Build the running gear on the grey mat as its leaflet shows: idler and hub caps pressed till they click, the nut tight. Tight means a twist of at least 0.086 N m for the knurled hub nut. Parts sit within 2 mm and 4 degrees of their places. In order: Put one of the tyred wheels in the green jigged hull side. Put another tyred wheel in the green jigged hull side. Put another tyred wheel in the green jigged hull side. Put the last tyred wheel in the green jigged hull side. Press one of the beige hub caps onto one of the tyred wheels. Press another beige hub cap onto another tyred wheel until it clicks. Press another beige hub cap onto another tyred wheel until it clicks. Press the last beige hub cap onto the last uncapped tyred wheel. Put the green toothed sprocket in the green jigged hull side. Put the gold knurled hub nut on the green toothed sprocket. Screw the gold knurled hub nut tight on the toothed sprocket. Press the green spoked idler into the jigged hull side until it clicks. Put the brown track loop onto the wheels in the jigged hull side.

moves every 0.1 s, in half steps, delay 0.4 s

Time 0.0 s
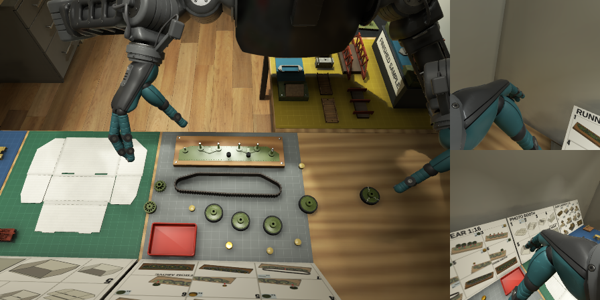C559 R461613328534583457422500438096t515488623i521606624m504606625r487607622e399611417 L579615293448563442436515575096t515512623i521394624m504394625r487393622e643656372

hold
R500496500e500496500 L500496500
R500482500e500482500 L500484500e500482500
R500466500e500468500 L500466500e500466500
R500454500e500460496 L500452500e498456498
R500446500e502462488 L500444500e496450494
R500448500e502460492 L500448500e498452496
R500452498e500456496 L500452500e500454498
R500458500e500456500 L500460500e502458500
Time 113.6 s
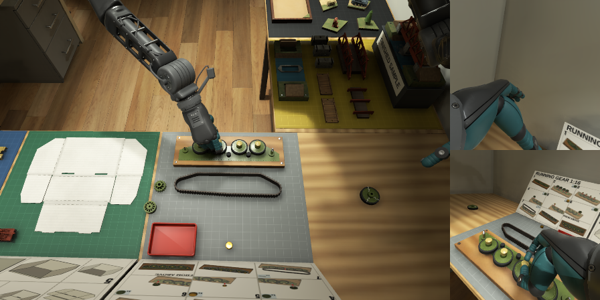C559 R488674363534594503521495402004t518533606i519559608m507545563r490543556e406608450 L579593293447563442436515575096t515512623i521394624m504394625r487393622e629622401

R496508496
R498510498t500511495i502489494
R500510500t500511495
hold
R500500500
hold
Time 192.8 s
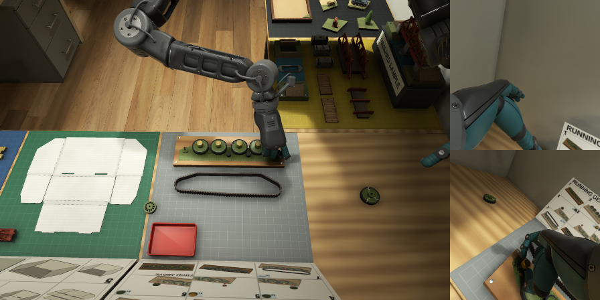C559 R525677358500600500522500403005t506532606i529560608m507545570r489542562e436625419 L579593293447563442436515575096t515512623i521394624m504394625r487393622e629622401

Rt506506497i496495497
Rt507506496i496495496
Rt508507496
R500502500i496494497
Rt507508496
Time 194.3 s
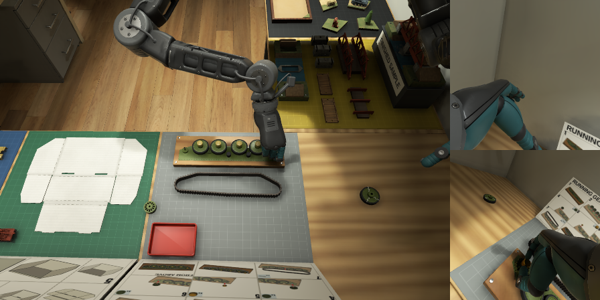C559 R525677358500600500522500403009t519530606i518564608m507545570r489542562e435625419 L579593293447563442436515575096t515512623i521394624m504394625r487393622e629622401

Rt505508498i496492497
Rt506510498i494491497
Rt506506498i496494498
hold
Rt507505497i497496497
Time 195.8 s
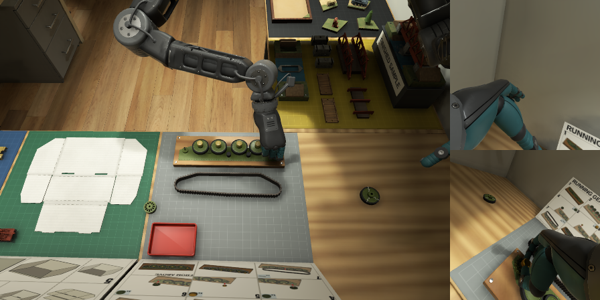C559 R525677358500600500522500403004t517533607i519559608m507545570r489542562e435625419 L578593293447563442436515575096t515512623i521394624m504394625r487393622e629622401

Rt492500500i508500500
Rt488502500i510497500
Rt490503500i508496500
Rt496504499i503494499
Rt503507499i498492498
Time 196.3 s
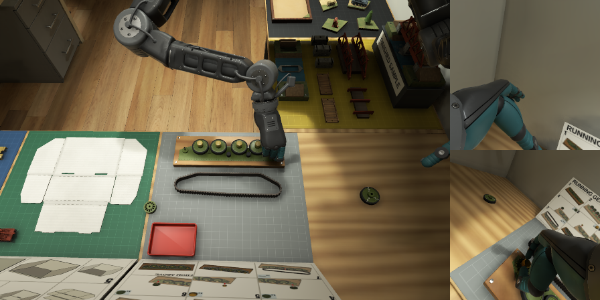C559 R525677358500600500522500403009t518530606i518565608m507545570r489542562e436625419 L579593293447563442436515575096t515512623i521394624m504394625r487393622e629622401

Rt506509498i495491497
Rt507507499i495493498
Rt506506498
Rt506505497i496495497
Rt506506497
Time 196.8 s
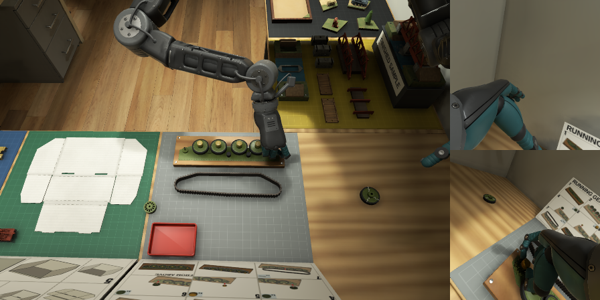C559 R525677358500600500522500403001t507535606i528558607m507545570r489542562e436625419 L579593293447563442436515575096t515512623i521394624m504394625r487393622e629622401

Rt507506496i496496496
Rt508506496
Rt508507496i496495497
Rt507507496
Rt506507496
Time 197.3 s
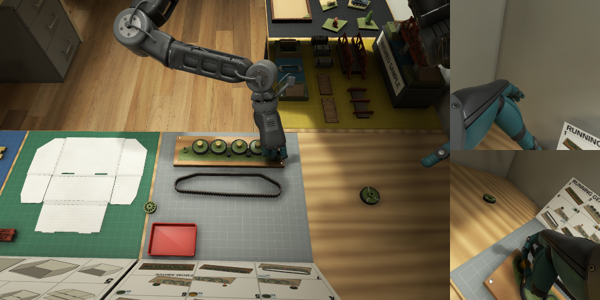C559 R525677358500600500522500403001t510535607i524557608m507545570r489542562e435625419 L579593293447563442436515575096t515512623i521394624m504394625r487393622e629622401

Rt503499499i499501500
Rt502498499i499504500
Rt501498499i499505500
Rt499498500i501503500
Rt494500500i506501500
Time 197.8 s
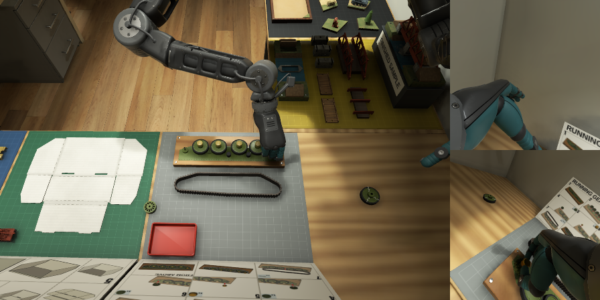C559 R525677358500600500522500403004t517533607i519559608m507545570r489542562e435625419 L578593293447563442436515575096t515512623i521394624m504394625r487393622e629622401

Rt490501500i510498500
Rt489503500i510496500
Rt493504500i505495500
Rt499506499i499493498
Rt505508498i495491497
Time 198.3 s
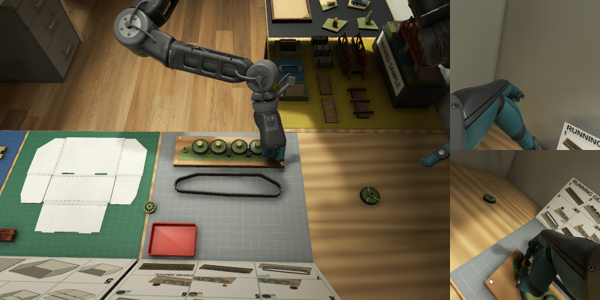C559 R525677358500600500522500403009t517530606i520564608m507545570r489542562e436625419 L579593293447563442436515575096t515512623i521394624m504394625r487393622e629622401

Rt506509498i495492497
Rt506506498
Rt506505497i496495497
Rt507505497
Rt507505497i496496497
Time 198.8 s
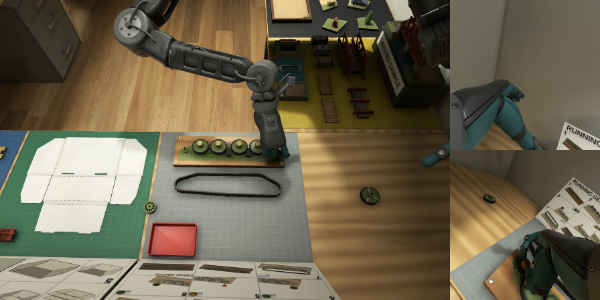C559 R525677358500600500522500403000t508536606i527556607m507545570r489542562e436625419 L579593293447563442436515575096t515512623i521394624m504394625r487393622e629622401

Rt508506497i496496497
Rt508507496i496495497
Rt507507496i497494497
R502500500t506507496i498494497
hold
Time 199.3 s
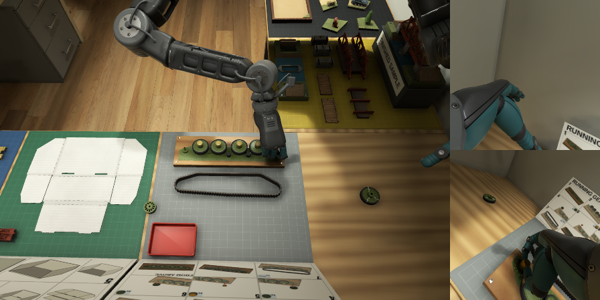C559 R525677358500600500522500403002t511534607i524557608m507545570r489542562e435625419 L579593293447563442436515575096t515512623i521394624m504394625r487393622e629622401

Rt502499499i499502500
Rt502498499i499505500
Rt501498499i500505500
Rt496499500i504503500
Rt491500500i508499500
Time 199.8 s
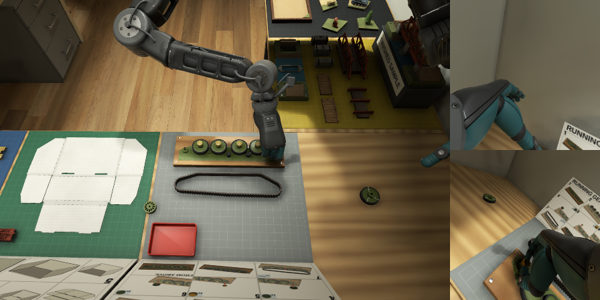C559 R525677358500600500522500403004t518533607i518559608m507545570r489542562e435625419 L578593293447563442436515575096t515512623i521394624m504394625r487393622e629622401

Rt488502500i510496500
Rt491503500i507495500
Rt497505499i502494499
Rt503508499i497493498
Rt506509498i495491497
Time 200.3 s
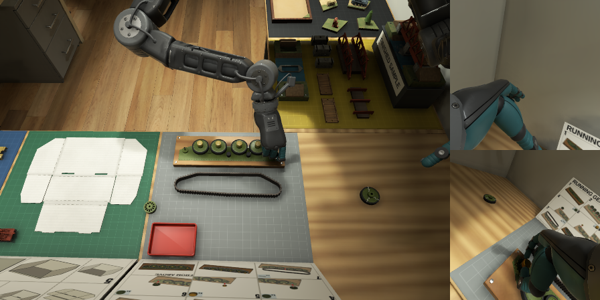C559 R525677358500600500522500403009t514530607i522564608m507545570r489542562e436625419 L579593293447563442436515575096t515512623i521394624m504394625r487393622e629622401

Rt507506498i496494497
hold
Rt506505497i496495497
Rt507505497i496496497
Rt508506497i496496497
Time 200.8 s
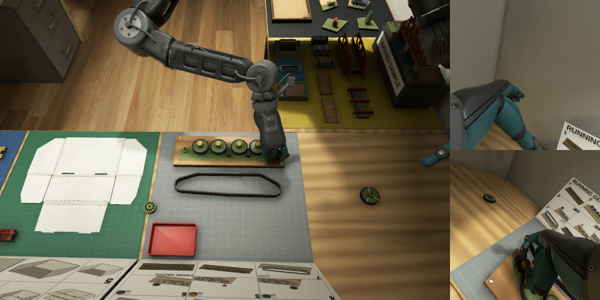C559 R525677358500600500522500403000t508536607i527556607m507545570r489542562e436625419 L579593293447563442436515575096t515512623i521394624m504394625r487393622e629622401

Rt508506496i496495497
Rt507507496i496495497
Rt507507496
hold
Rt503499499i499501500
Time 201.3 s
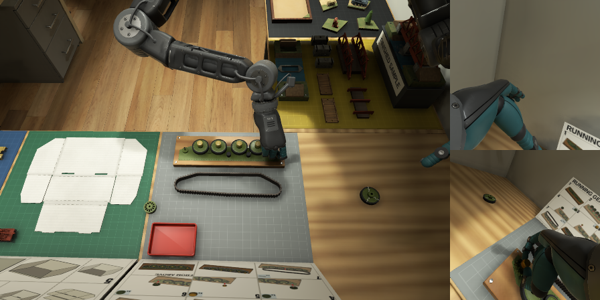C559 R525677358500600500522500403002t512534607i524558608m507545570r489542562e435625419 L578593293447563442436515575096t515512623i521394624m504394625r487393622e629622401

Rt502498499i499504500
Rt501497499i499505500
Rt498498500i502503500
Rt493500500i507501500
Rt489502500i510497500
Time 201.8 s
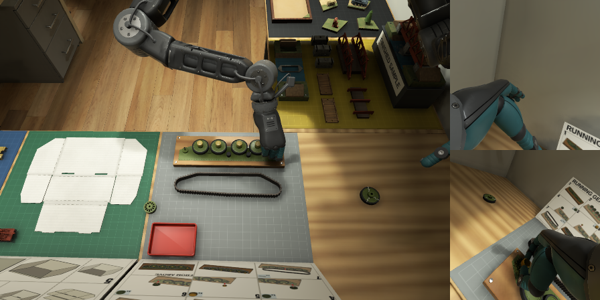C559 R525677358500600500522500403005t518532607i518560608m507545570r489542562e435625419 L578593293447563442436515575096t515512623i521394624m504394625r487393622e629622401

Rt489503500i509496500
Rt495504499i504495499
Rt501506499i498493498
Rt506509498i495491497
Rt507507499
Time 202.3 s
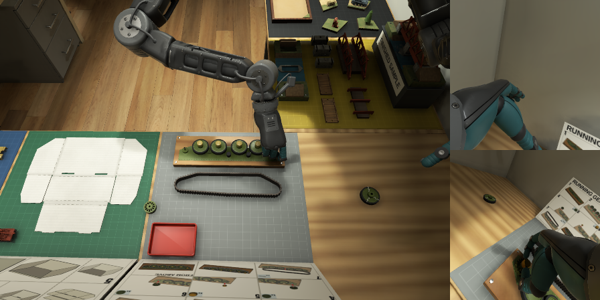C559 R525677358500600500522500403008t512531606i525564608m507545570r489542562e436625419 L579593293447563442436515575096t515512623i521394624m504394625r487393622e629622401

Rt506506498i496494498
Rt506506497i496495497
Rt506506497i496495497
Rt507506497i496495497
Rt507506496i496495497
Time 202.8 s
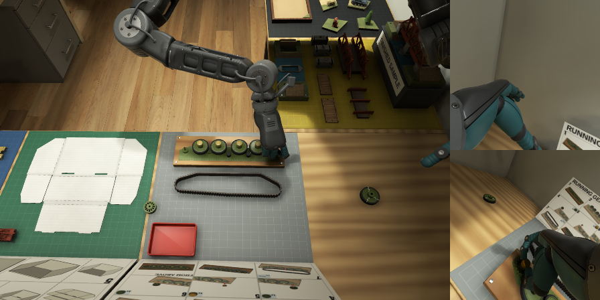C559 R525677358500600500522500403000t509536607i527557607m507545570r489542562e435625419 L579593293447563442436515575096t515512623i521394624m504394625r487393622e629622401

Rt507507496i496495497
Rt507507496
hold
Rt503499499i499501500
Rt502499499i499503500
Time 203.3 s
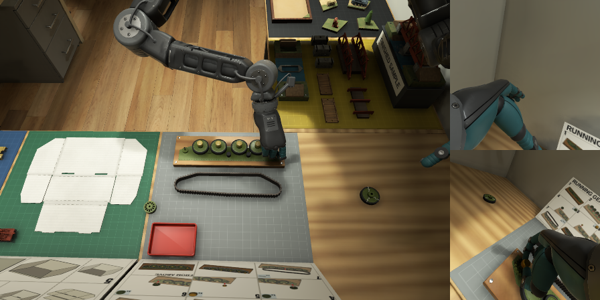C559 R525677358500600500522500403003t513534607i522558608m507545570r489542562e435625419 L579593293447563442436515575096t515512623i521394624m504394625r487393622e629622401

Rt502498499i499505500
Rt500498499i500504499
Rt495499500i504502500
Rt490501500i509498500
Rt489502500i511496500
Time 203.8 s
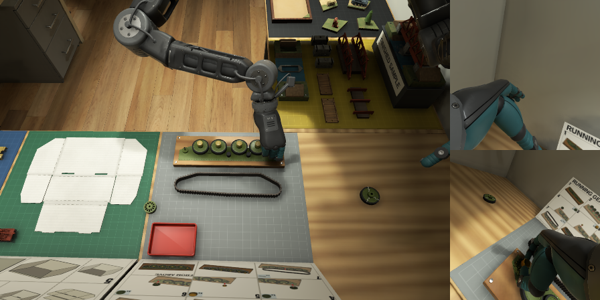C559 R525677358500600500522500403006t518532607i518561608m507545570r489542562e435625419 L578593293447563442436515575096t515512623i521394624m504394625r487393622e629622401

Rt493503500i507495500
Rt499505499i501494499
Rt504508498i496492497
Rt506509498i494491497
Rt506507499i496494498
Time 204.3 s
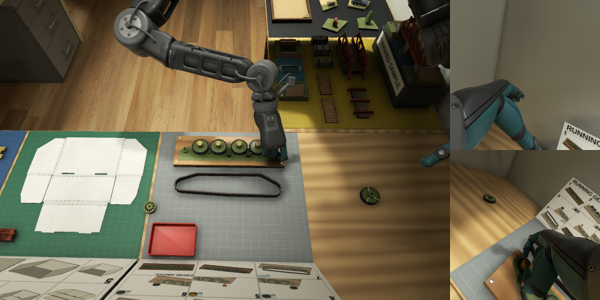C559 R525677358500600500522500403007t509531606i527563608m507545570r489542562e436625419 L579593293447563442436515575096t515512623i521394624m504394625r487393622e629622401

Rt506506498
Rt506506497i496496497
Rt507506496
Rt507506496i495496496
Rt508506496i496495497
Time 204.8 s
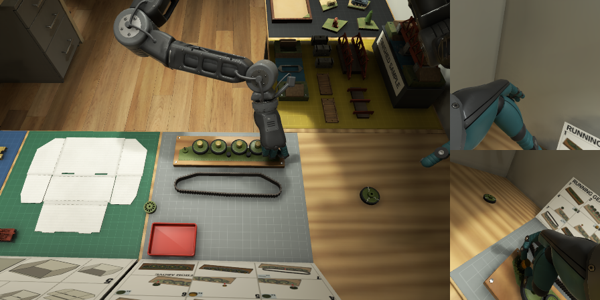C559 R525677358500600500522500403000t509536607i526556607m507545570r489542562e436625419 L579593293447563442436515575096t515512623i521394624m504394625r487393622e629622401

Rt507507496
Rt506507496i498494497
Rt505508496
Rt502499499i499502500
Rt502498499i500505500
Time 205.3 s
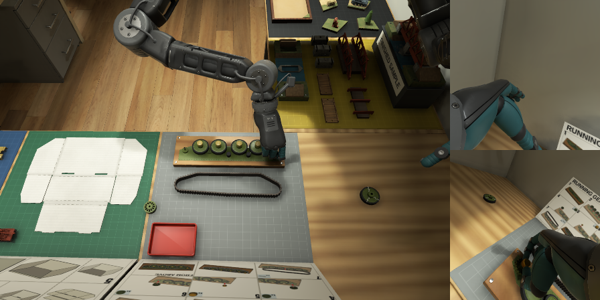C559 R525677358500600500522500403003t514534607i521559608m507545570r489542562e435625419 L579593293447563442436515575096t515512623i521394624m504394625r487393622e629622401

R502500500t501497499
Rt497499500i503503500
Rt492500500i507500500
Rt489502500i510497500
Rt490503500i508496500
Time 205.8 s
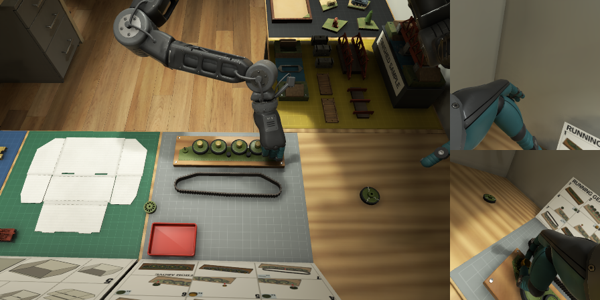C559 R525677358500600500522500403007t518532607i518562608m507545570r489542562e435625419 L578593293447563442436515575096t515512623i521394624m504394625r487393622e629622401

Rt496504499i503494499
Rt502507499i498492498
Rt506509498i495491497
Rt507507499
Rt506506498i496495498
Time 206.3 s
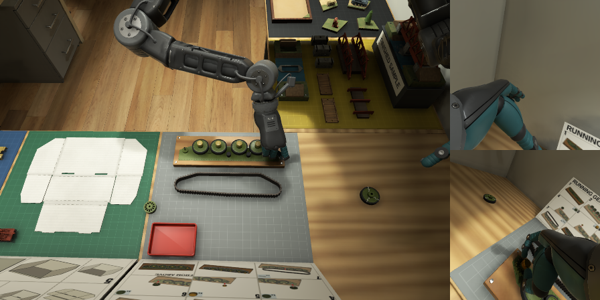C559 R525677358500600500522500403006t508532606i528562608m507545570r489542562e436625419 L579593293447563442436515575096t515512623i521394624m504394625r487393622e629622401

Rt506505497
Rt506505497i495496497
Rt507506497
Rt508506496i496495497
Ri497495497
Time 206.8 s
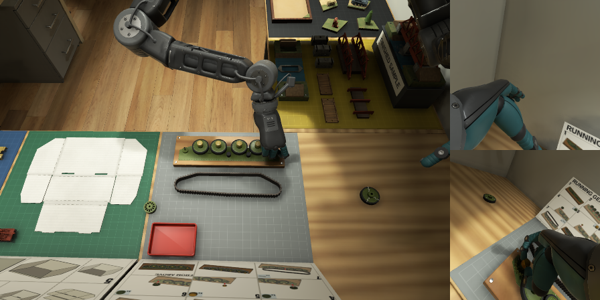C559 R525677358500600500522500403000t510536607i527556607m507545570r489542562e435625419 L578593293447563442436515575096t515512623i521394624m504394625r487393622e629622401

Rt507507496
hold
Rt502499499i498501500
Rt502498499i498504500
Rt502498499i499505500
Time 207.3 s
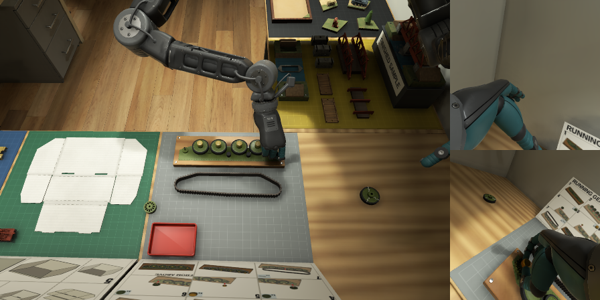C559 R525678358500600500522500403003t515534607i521559608m507545570r489542562e435625419 L578593293447563442436515575096t515512623i521394624m504394625r487393622e629622401

Rt499498499i501504499
Rt494500500i506501500
Rt489501500i509498500
Rt489503500i510496500
Rt493504500i505495500
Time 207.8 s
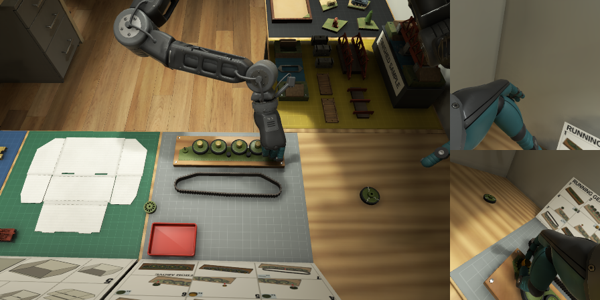C559 R525678358500600500522500403008t519531606i518563608m507545570r489542562e436625419 L579593293447563442436515575096t515512623i521394624m504394625r487393622e629622401

Rt500506499i500493499
Rt505508498i495491497
Rt507509498i495491497
Rt506506499i496495498
Rt506505498
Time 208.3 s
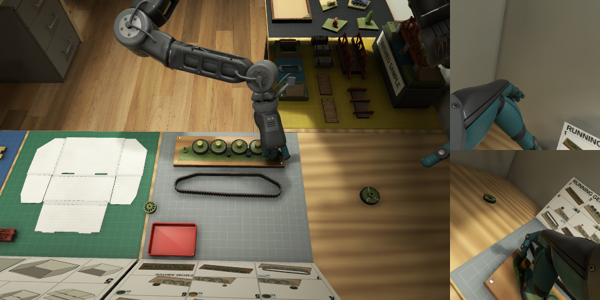C559 R525677358500600500522500403005t506533606i529561608m507545570r489542562e436625419 L579593293447563442436515575096t515512623i521394624m504394625r487393622e629622401

Rt507505497i496496497
Rt507505496
Rt508506496i496495497
Rt508506496i496495497
Rt507507496i496495497
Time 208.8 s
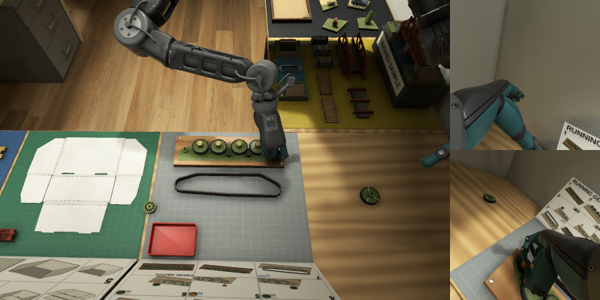C559 R525677358500600500522500403000t509536607i526556608m507545570r489542562e436625419 L579593293447563442436515575096t515512623i521394624m504394625r487393622e629622401

Rt506507496
hold
Rt502499499i499502500
Rt502497499i500505500
Rt501497499
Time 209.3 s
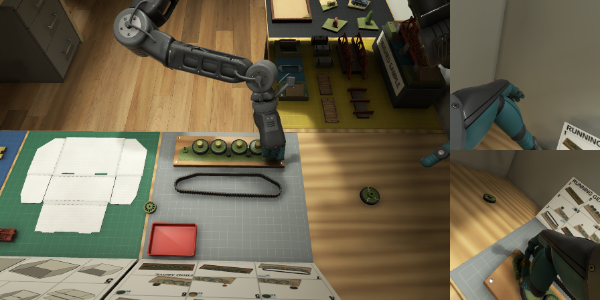C559 R525678358500600500522500403003t516533607i520559608m507545570r489542562e435625419 L578593293447563442436515575096t515512623i521394624m504394625r487393622e629622401

Rt496499500i504503500
Rt491501500i508499500
Rt488502500i510496500
Rt491503500i507495500
Rt497505500i502494499
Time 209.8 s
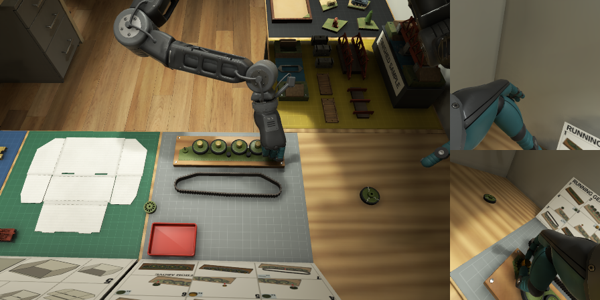C559 R525677358500600500523500403009t519530606i518564608m507545570r489542562e436625419 L579593293447563442436515575096t515512623i521394624m504394625r487393622e629622401

Rt504508499i497493498
Rt506509498i494491497
Rt507506498i496494497
hold
Rt507505497i497495497
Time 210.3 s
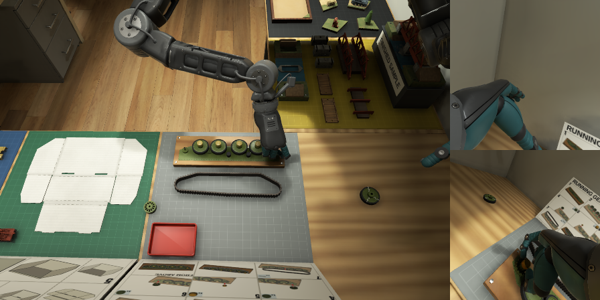C559 R525677358500600500522500403003t506533606i529559608m507545570r489542562e436625419 L579593293447563442436515575096t515512623i521394624m504394625r487393622e629622401

Ri496496497
Rt507506496i495496497
Rt507506496
Rt507507496i496495497
Rt507507496
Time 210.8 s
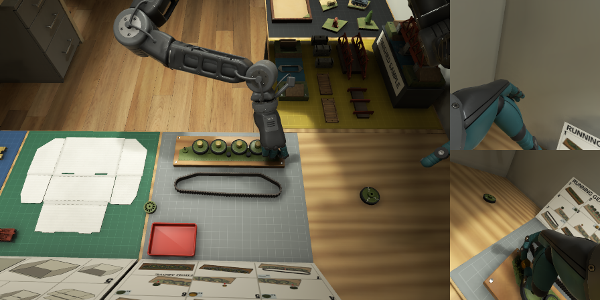C559 R525678358500600500522500403000t510535607i526556607m507545570r489542562e436625419 L578593293447563442436515575096t515512623i521394624m504394625r487393622e629622401

hold
Rt503499499i499501500
Rt502498499i499504500
Rt501497499i499505500
Rt498498499i502503499
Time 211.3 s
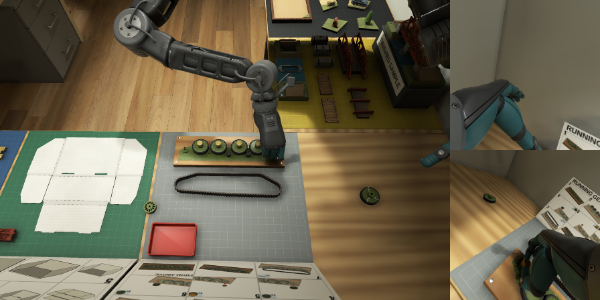C559 R525678358500600500522500403004t516533607i519559608m507545570r489542562e435625419 L578593293447563442436515575096t515512623i521394624m504394625r487393622e629622401

Rt493500500i507501500
Rt489502500i510497500
Rt489503500i509496500
Rt495504500i504495500
Rt501506499i498493498
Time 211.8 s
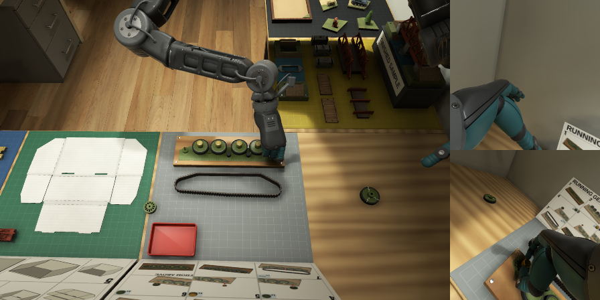C559 R525677358500600500523500403009t518530606i518564608m507545570r489542562e436625419 L579593293447563442436515575096t515512623i521394624m504394625r487393622e629622401

Rt506509498i495491497
Rt507507498i495493497
hold
Rt506506497
Rt506506497i496495497
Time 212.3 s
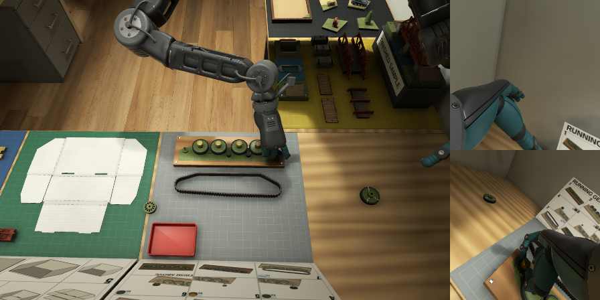C559 R525677358500600500522500403002t507534606i528558607m507545570r489542562e436625419 L579593293447563442436515575096t515512623i521394624m504394625r487393622e629622401

Rt507506496
Rt508507496i496495497
Rt507507496i496494497
Rt507507496
hold
